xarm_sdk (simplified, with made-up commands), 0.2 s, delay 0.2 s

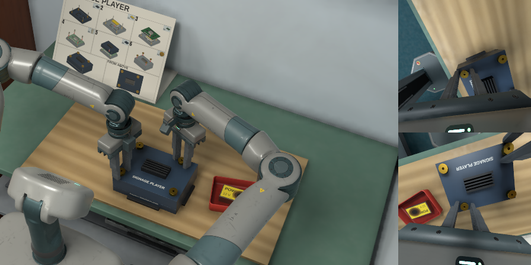R 617 -54 893, 0 0 -100, 39 92 0, 34. L 500 85 892, 0 0 -100, 97 -24 0, 34. Base. Camera -455 -482 2214, 65 23 -72, 40 -91 7
right.set_servo_cartesian([616.7, -54.0, 892.8, 179.9, -0.2, 156.9])
right.set_gripper_position(228)
left.set_servo_cartesian([499.7, 85.2, 891.6, -179.8, 0.2, 76.1])
left.set_gripper_position(224)
base.move(0.0, 0.0, 0.0)

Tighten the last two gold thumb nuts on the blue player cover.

right.set_servo_cartesian([616.6, -53.9, 893.0, 180.0, -0.2, 157.1])
right.set_gripper_position(88)
left.set_servo_cartesian([499.4, 85.1, 891.6, -180.3, 0.1, 76.1])
left.set_gripper_position(84)
base.move(-0.1, -0.1, 0.0)
